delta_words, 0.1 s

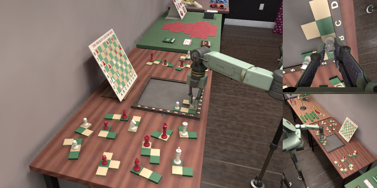R 267 672 1023, 0 100 0, 85 0 -53, 19. Base. Camera 731, 0 53 85, 100 -1 0

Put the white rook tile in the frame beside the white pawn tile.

R down 1 tipaway 0 open 10
